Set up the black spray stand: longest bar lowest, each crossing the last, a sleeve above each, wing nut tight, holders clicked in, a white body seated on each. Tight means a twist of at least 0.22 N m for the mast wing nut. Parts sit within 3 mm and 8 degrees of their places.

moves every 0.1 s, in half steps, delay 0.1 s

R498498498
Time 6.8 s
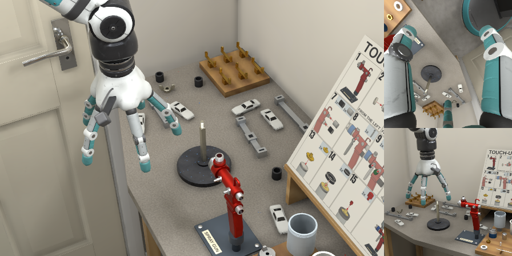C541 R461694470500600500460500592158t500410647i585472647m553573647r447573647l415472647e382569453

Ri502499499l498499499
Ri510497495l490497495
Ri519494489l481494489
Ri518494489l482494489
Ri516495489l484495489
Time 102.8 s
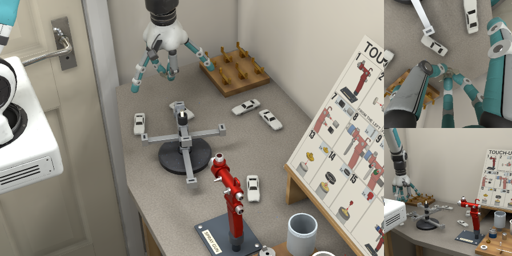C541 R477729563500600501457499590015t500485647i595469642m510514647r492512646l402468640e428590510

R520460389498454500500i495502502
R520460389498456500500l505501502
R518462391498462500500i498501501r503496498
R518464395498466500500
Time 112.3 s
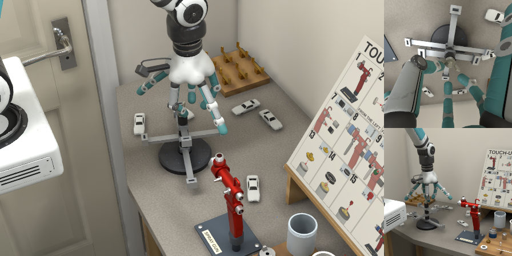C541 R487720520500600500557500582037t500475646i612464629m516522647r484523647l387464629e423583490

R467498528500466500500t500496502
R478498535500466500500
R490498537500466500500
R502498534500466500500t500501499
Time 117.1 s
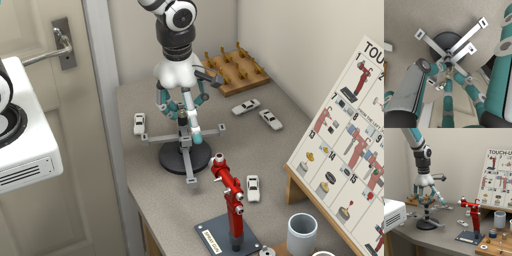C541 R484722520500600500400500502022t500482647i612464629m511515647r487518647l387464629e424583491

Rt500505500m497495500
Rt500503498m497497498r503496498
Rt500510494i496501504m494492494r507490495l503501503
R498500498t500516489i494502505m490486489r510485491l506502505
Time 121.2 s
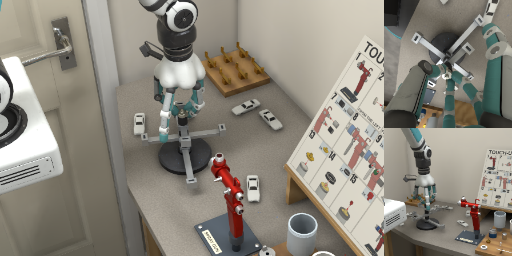C541 R485723520500600500599500486013t500485646i589471645m510509645r495515644l411471645e425583491

R498502494500530500500t504519487
R496502494502530500500t504519487
R496502494502532500500t504519487r489484496
R496502494500526500500t504519488
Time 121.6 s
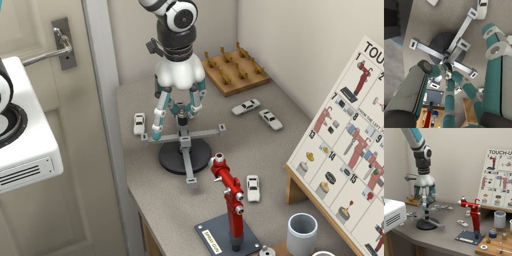C541 R485723520501600500594500465013t500485645i589471645m510509645r495515644l411471645e424583491

Rt504519488
Rt504519488
Rt504519488
Rt504519488
Rt502510495m494494496r496492499
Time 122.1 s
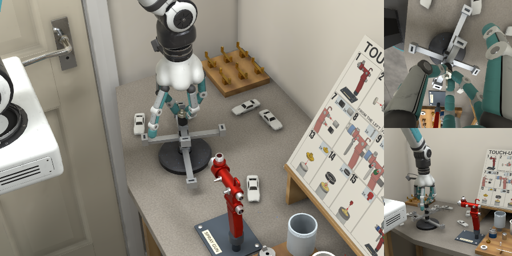C541 R485723520501600500591499459013t500485645i589471645m510509645r495515644l411471645e424583491

Rt500500499m500499500r500499500
Rt500499500m501500500r500501500
Rm500500499
Rt500499500m500500499r497500500
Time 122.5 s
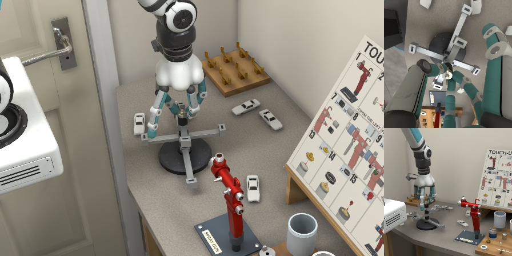C541 R485723520501600500591499458016t500484646i589471645m512510646r496517644l411471645e424583491

Ri502499499m500501499r496501500l498499499
Rt500498500m501502500r495501501
Rr495501501
Rr494501502
R498500496r494501502
R498494496r493501502
R498484496r493501502
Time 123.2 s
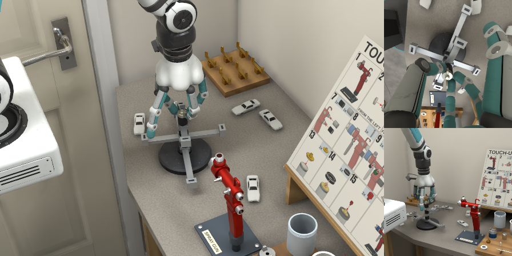C541 R485723520501600500590500457020t500481646i591471644m513512646r494518644l409470644e424583491

R498466498500498500500
R502446506500494500500r494499501
R514450533500486500500r496497500
R530474570500476500500i507498496m500502500r500498500l493498496
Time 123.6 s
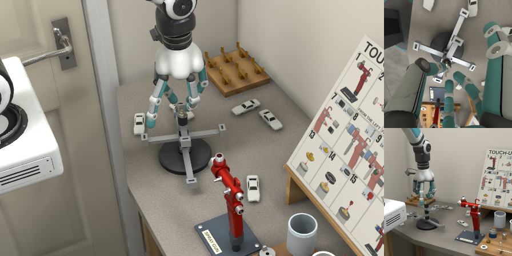C541 R486714523501600500593499462023t500481646i591471644m513512646r488519646l409470644e420581489

R541502596500468502500t500499500i514495491m500503500l488496493
R546522604500462502500t500498501i516495490m500504501l487496492
R546532604500458500500i513496491r500499501l487496491
R546534604502454498500i509497493l490497492
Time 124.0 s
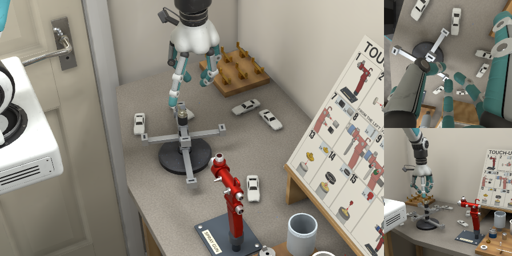C541 R496717546500600499599500489024t500480646i607466634m512516646r489517646l395466636e432589502

R544534604502454500500
R544534604502454500500i503499497r499500500l496499496
R544538600502458498500i502499498
R541544594502462498500l499499499
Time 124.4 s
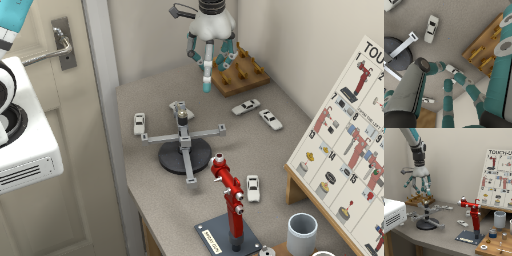C541 R506725569500600499597500523025t500480647i612464630m512516647r488517647l389464630e443602517

R532552576502468500500l500500501
R523556553504478500500l500500501
R514550527504486498500l499500500
R504534508502492498500
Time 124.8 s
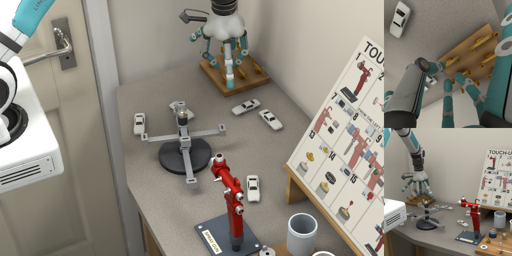C541 R511737582500600500592501540025t500480647i613463629m512516647r488517647l387463629e449615526

R500518500
hold
R500500496
hold
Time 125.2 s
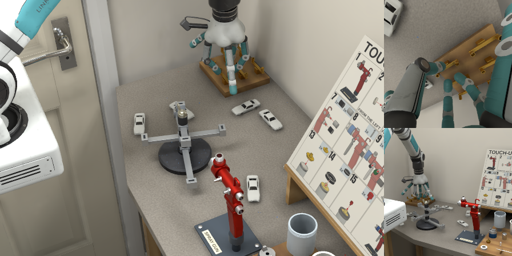C541 R511740582500600500591500542025t500480647i613463629m512516647r488517647l388464630e450617527

hold
hold
R500506498
R500516498
R500526498500502500500
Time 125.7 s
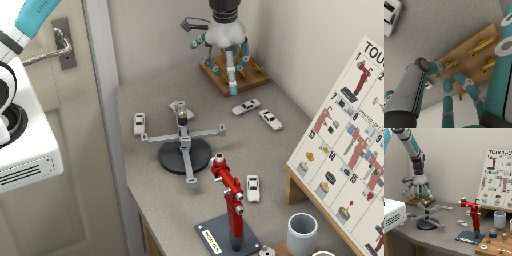C541 R511742582500600500591500542025t500480647i613463629m512516647r488517647l388464630e451618527

R498530496
R498526496
R498518498
R500508498
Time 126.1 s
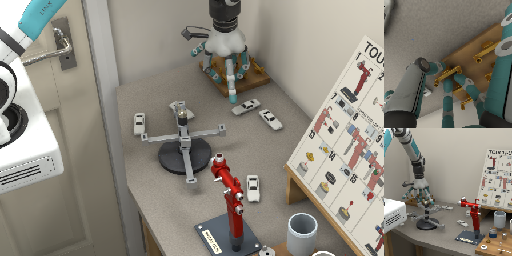C541 R511747582500600500591500541025t500480647i613463629m512516647r488517647l388464630e452621528

hold
hold
hold
hold
Rt500502500m499499500r501498500
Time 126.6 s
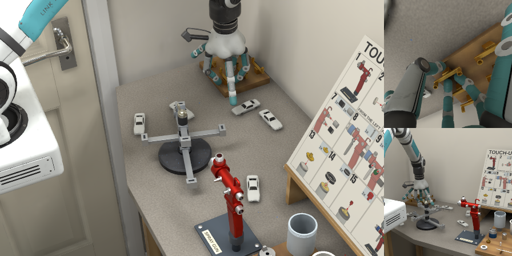C541 R511748582500600500591500541025t500480647i613463629m512516647r488517647l388464630e452621529

Rt500505500m497496500r503496500
Rt500505500r503496500
Rt500505500m497496500r503496500
Rt500505500m496496500r503495500
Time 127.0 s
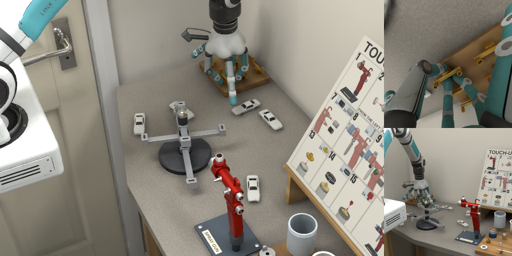C541 R511748582500600500591500541016t500485647i613463629m510513647r490513647l388464630e452621529

Rt500506500m496496500r503495500
Rt500500499m496495499r504495499
Rt500505497m498497498r503497498l499500499
Rt500511493i496502504m496493494r505493494l502500501
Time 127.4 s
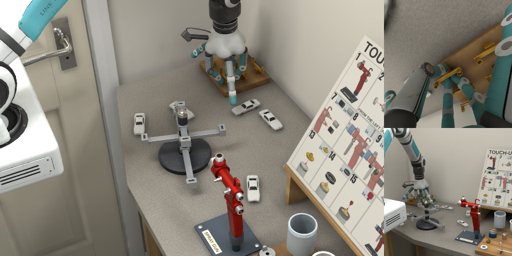C541 R511748582500600500591500541010t500485647i613463629m507510648r492510648l388464630e452621529

Rt500517490i494502505m493490492r507490492l505501504
R498498496t500517490i494502505m493489492r507489492l506502505
R498498494i494502505l505502504
R495498490i494502505r506489493l503501502
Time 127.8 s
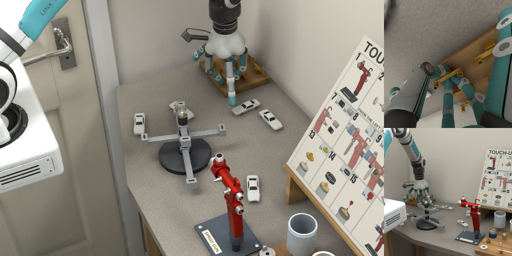C541 R511748582500600500591500541008t500488646i607465634m507510646r493510646l397466637e452621529

R493498482t500515491i494502504l502501501
R489498477i494502504
R489496475i493502504
R489496475i493502504l497499498
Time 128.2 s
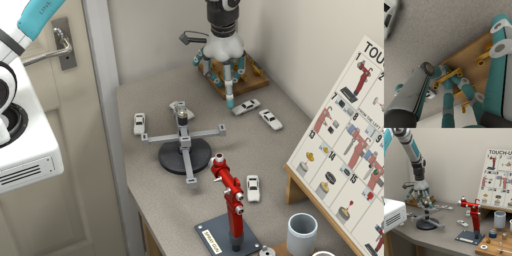C541 R509748578500600500591500541008t500488646i599468640m507510646r493510646l404469643e452619527

R489498475i493502504r505488493
R489498477i493502504m494488493
R493498482
R495498488
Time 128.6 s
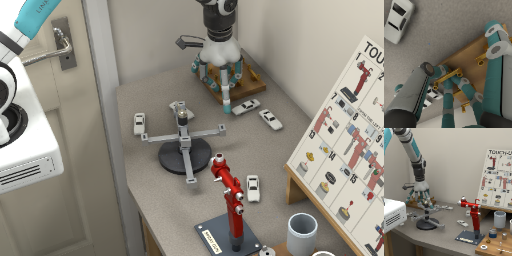C541 R508748574500600500591500541008t500488646i591470644m507510646r493510646l403469642e451616525

hold
hold
hold
R500488498
R500478498
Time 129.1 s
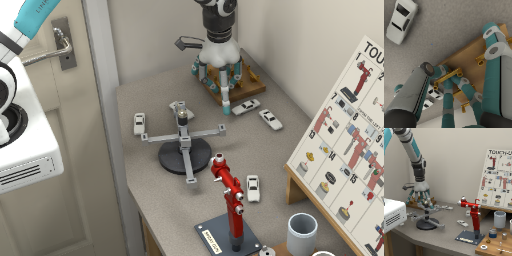C541 R507748573500600500591500541008t500488646i590471645m507510646r493510646l403469642e451615524

R498462496500498500500
R497448490500494500500
R492436470500486500500
R487430447500480500500
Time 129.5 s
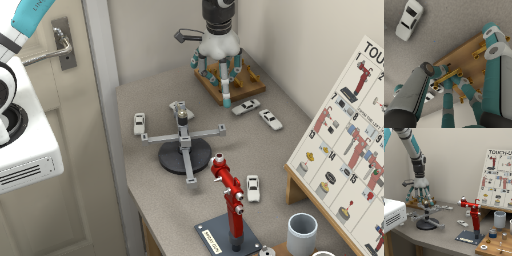C541 R507739572500600500590500544008t500487646i590471645m507510646r493510646l403469642e447608520

R482438421500472500500m495488493r504488493
R478450401500466500500
R476460391500462500500
R474464389500458500500
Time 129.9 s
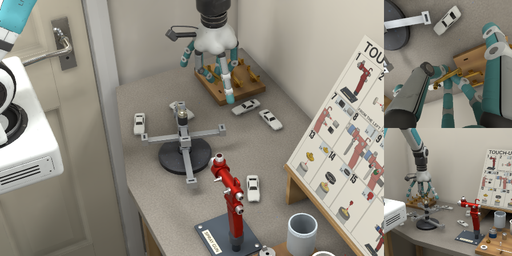C541 R503727554501600501578499563008t500487646i590471645m507510646r493510646l402469642e440595507

R474466389498454500500
R474466389498454502500
R476468389498454502500
R476468387498452500500m496487493
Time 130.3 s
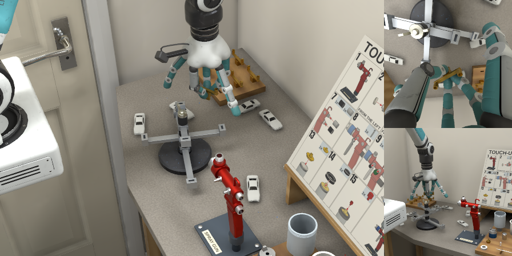C541 R497720530500600501552499586008t500487646i590471645m507510646r493510646l402469642e430586494

R474466387498452500500
R474468389498454500500
R476482389498458500500
R476504391498460500500
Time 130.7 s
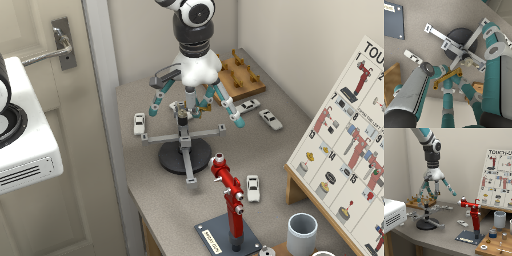C541 R492714506501600501519499598008t500487647i590471645m507510646r493510646l402469642e420581483

R481542417498464500500
R489574447498470500500
R495582474498476500500
R500568492498484500500
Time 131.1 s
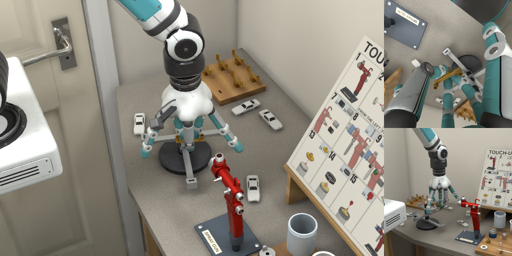C541 R488725490500600501493499600008t500487647i590471645m507510646r493510646l402468642e427583481

R498546498500492500500
R498528498500496500500
R498512498
hold
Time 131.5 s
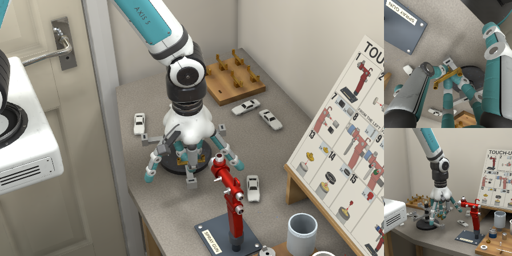C541 R488734490500600500487500599008t500487647i590471645m507510646r493510646l402468642e434586482

hold
Rm496487492r503487493
R498500498
R498508500498500498500
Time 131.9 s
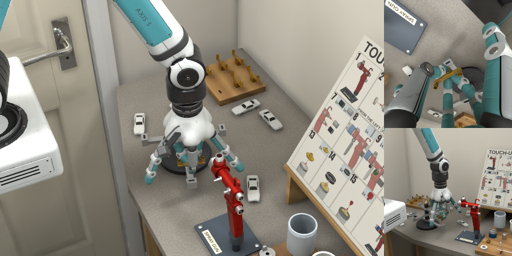C541 R489734490500600500487500599008t500487647i590471645m507510646r493510646l402468642e434586482

R496518500
R496522500
R498520498
R500514498
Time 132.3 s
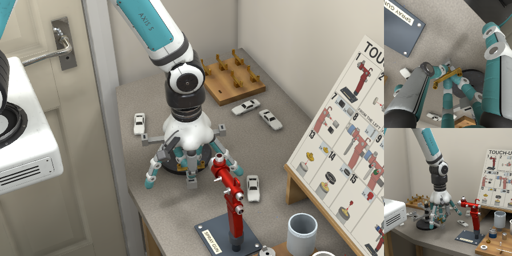C541 R488739491500600499487501599008t500487647i590471645m507510646r493509646l402468642e438588483

R498508498
R498506498m497487493r503488493
R498508498
hold
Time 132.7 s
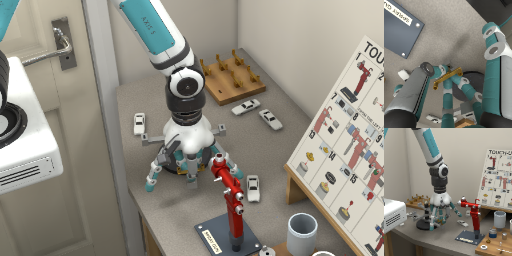C541 R488740490501600499487501599008t500487647i590471645m507509646r493509646l402468642e439589484

hold
hold
R498502500
R498498500500502500500
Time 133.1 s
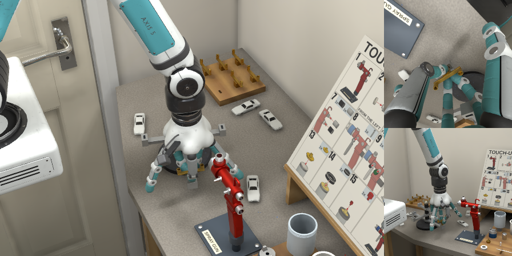C541 R488740490501600499487501599008t500487647i590471645m507509646r493509646l402468642e439589484

hold
R500500500500500500500
hold
R498500500
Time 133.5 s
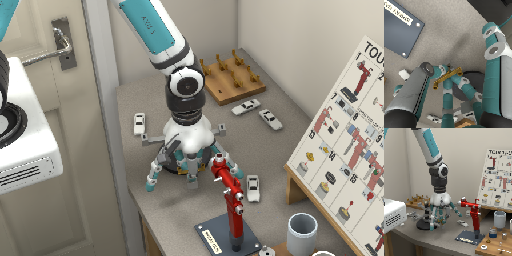C541 R489740491501600499488501599008t500487647i590471645m507509646r493509646l402468642e439589484

R496500500t500517490m498487493r502489495
R496500498
hold
R496502496
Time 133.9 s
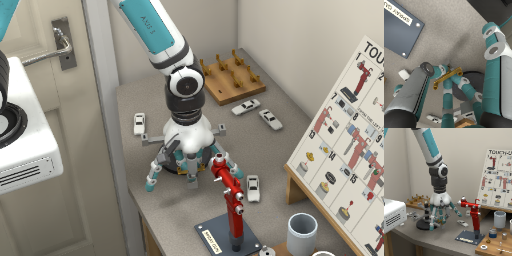C541 R488740491501600499488501599008t500487647i590471645m507509646r493509646l402468642e438589484

R498502496
hold
R500502498
hold
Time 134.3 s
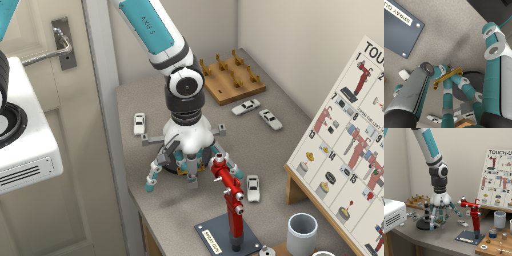C541 R488740490501600499487501599008t500487647i590471645m507509646r493509646l402468642e439589484

R500502500
hold
R498504498
R496506498
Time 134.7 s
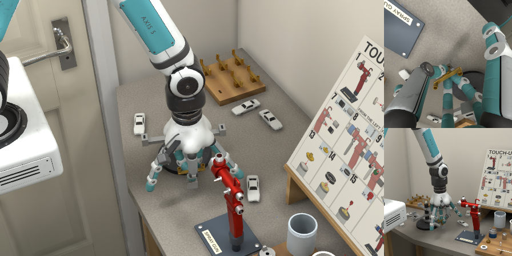C541 R489740491501600499488501599008t500487647i590471645m507509646r493509646l402468642e439589484

hold
R498506498
hold
hold
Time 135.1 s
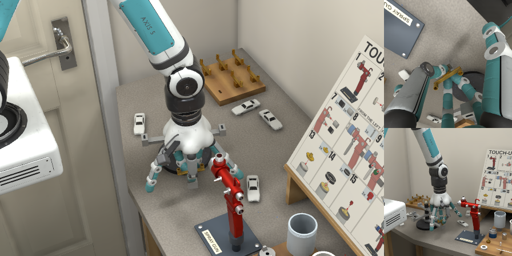C541 R488740490501600499488501599008t500487647i590471645m508509646r493509646l402468642e439589484

hold
R498502498
R498498500
R500500500
R502500500
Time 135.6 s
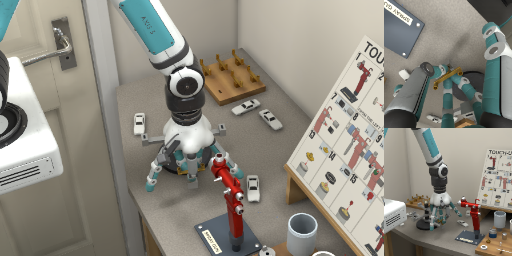C541 R489740491501600499488501599008t500487647i590471645m508509646r493509646l402468642e439589484

R498500502
hold
R494500500
R494500498
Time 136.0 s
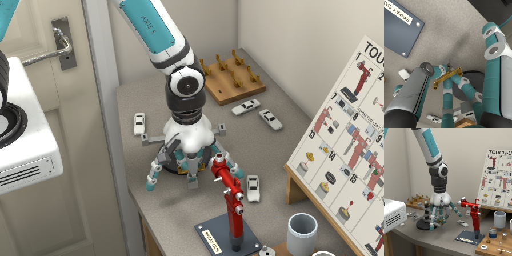C541 R488740491501600499488501599008t500487647i590471645m508509646r493509646l402468642e438589484

R494502496
R496502494
hold
R500500496
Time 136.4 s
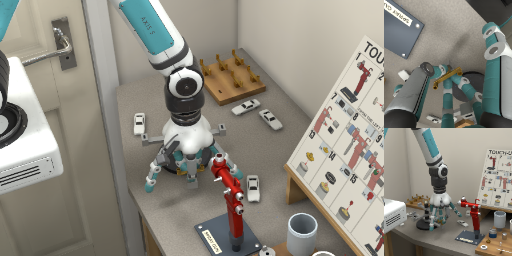C541 R488740490501600499487501599008t500487647i590471645m508509646r493509646l402468642e438589484

R502500496
R504500498
R502498502t501518489r501489495
hold
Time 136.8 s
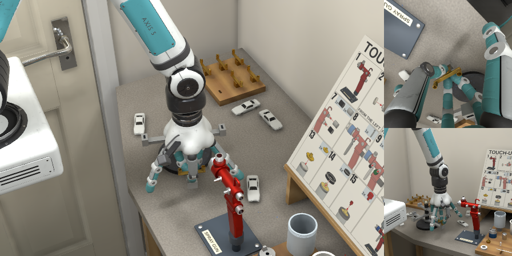C541 R489740490501600499488501599008t500487647i590471645m508509646r493509646l402468642e439589484

R498502500
R496504500
R496504498
hold
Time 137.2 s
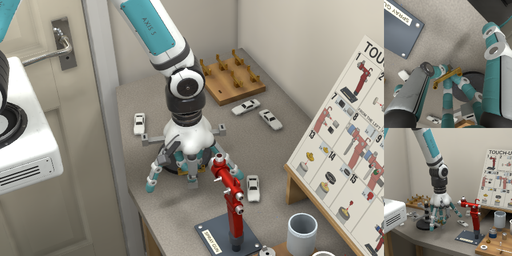C541 R488741490501600499488501599008t500487647i590471645m508509646r493509646l402468642e439589484

hold
hold
R498506500t501518489m499488494r501489494
R498510500
R498512498
